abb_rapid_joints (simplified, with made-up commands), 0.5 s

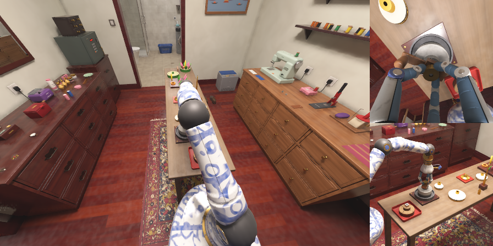R joints -30 46 -30 70 23 71 140, 585 132 932, -1 0 -100, -77 -64 1, 24, tips 0 -21 146, 19 3 145, -11 18 146. Torso joints 478. Base. Head -1 46. Camera -11 149 1508, 71 -1 -70, -2 -100 0
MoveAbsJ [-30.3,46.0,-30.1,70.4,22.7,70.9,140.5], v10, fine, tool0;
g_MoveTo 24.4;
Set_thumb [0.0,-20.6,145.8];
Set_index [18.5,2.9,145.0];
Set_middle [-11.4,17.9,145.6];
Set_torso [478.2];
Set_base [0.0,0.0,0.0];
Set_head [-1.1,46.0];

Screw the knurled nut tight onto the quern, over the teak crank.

MoveAbsJ [-32.7,46.7,-34.1,70.7,25.5,71.5,158.2], v40, fine, tool0;
g_MoveTo 6.8;
Set_thumb [1.0,4.4,131.8];
Set_index [-15.6,9.9,128.0];
Set_middle [5.3,-21.4,122.7];
Set_base [0.0,-0.1,0.0];
